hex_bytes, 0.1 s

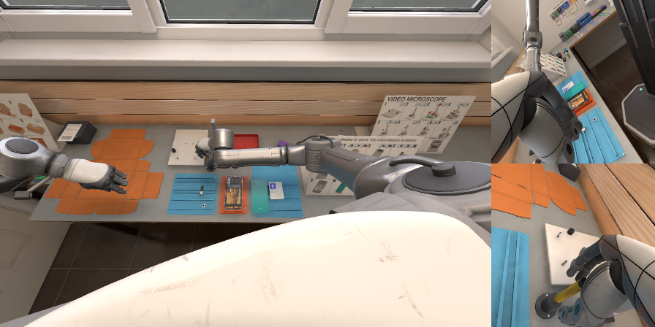R -178 734 450, 0 100 -1, -83 1 56, 45, tips 14 20 134, 25 82 135, 7 82 135, -11 43 72. L -406 557 217, 17 98 0, -98 17 0, 0, tips 23 -48 87, 19 -52 135, 6 -47 80, -11 -44 71. Base. Head -18 60. Camera 829, 0 87 50, 100 0 0

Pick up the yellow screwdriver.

804805810800800800905800800800800800800800800800800800800800800800800800800FFF800800800800800800800800800800800800800800800800800
